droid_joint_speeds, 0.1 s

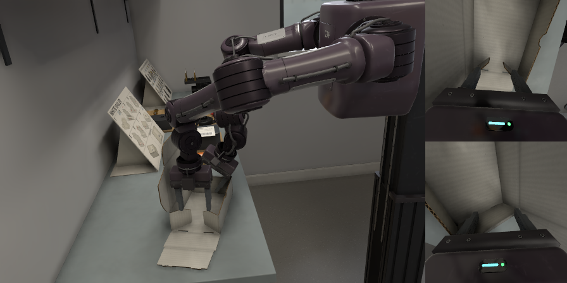R joints 82 12 -119 94 -71 -42 103, 487 -75 915, 52 -20 -83, 81 -21 55, 81. L joints 86 22 -111 81 -67 1 54, 505 102 933, 0 -1 -100, -100 9 0, 69. Torso joints 851. Base. Camera 357 945 1476, 9 -92 -38, -99 -6 -8

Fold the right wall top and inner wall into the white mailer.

[0.02, 0.05, 0.20, 0.04, 0.01, 0.19, 0.00, 0.27, 0.00, 0.02, 0.00, 0.03, 0.00, -0.01, 0.01, 0.37, 0.001, 0.000, 0.000, 0.00]
